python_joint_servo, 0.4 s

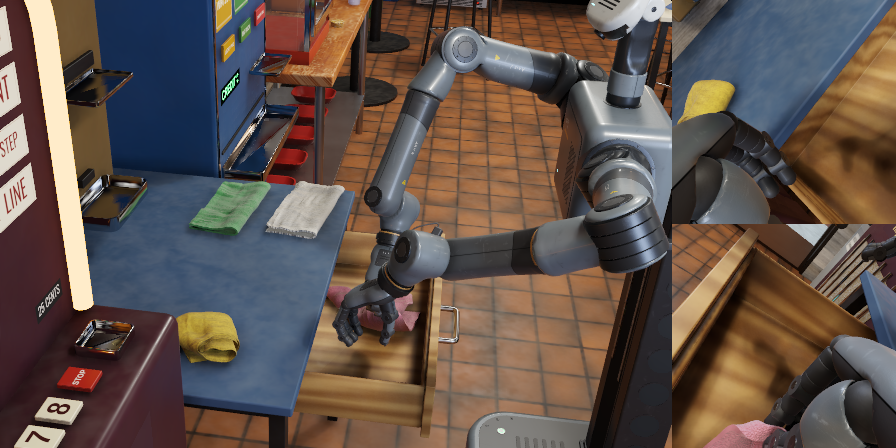R joints 114 14 -137 89 -126 -10 -113, 457 70 717, -1 -3 -100, 23 97 -3, 0, tips 17 35 124, 24 52 125, 6 52 124, -13 48 121. L joints 54 103 -82 134 54 -34 46, 474 303 821, -10 5 -99, -94 31 11, 38, tips 17 -20 123, 26 -74 125, 6 -74 124, -15 -74 121. Torso joints 571. Base. Camera 403 1498 1705, 10 -87 -48, -99 -14 3
right.servo_j([1.987, 0.245, -2.385, 1.546, -2.202, -0.182, -1.964])
right.gripper.move(0.000)
right.move_thumb(0.017, 0.035, 0.124)
right.move_index(0.024, 0.052, 0.125)
right.move_middle(0.006, 0.052, 0.124)
right.move_ring(-0.013, 0.048, 0.121)
left.servo_j([0.934, 1.806, -1.428, 2.342, 0.942, -0.593, 0.805])
left.gripper.move(0.038)
left.move_thumb(0.017, -0.020, 0.123)
left.move_index(0.026, -0.074, 0.125)
left.move_middle(0.006, -0.074, 0.124)
left.move_ring(-0.015, -0.074, 0.121)
torso.move(0.571)
base.move(0.000, 0.000, 0.000)

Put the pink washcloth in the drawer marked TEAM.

right.servo_j([1.969, 0.143, -2.386, 1.446, -2.266, -0.212, -1.885])
right.move_thumb(0.021, 0.070, 0.107)
right.move_index(0.022, 0.030, 0.114)
right.move_middle(0.006, 0.042, 0.119)
left.servo_j([0.976, 1.780, -1.442, 2.274, 1.211, -0.523, 0.378])
left.move_thumb(0.017, -0.020, 0.124)
torso.move(0.572)
